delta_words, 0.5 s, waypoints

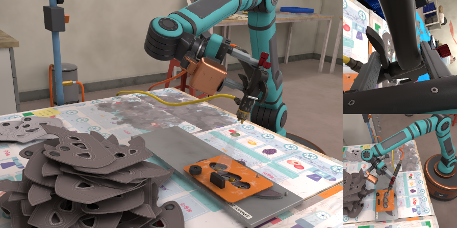R 195 215 840, 93 33 -16, 30 -94 -18, 60. Base. Camera 464, 1 36 93, 100 -4 0

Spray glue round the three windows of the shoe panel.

R right 2 away 11 tipaway 0 close 10 B500500500
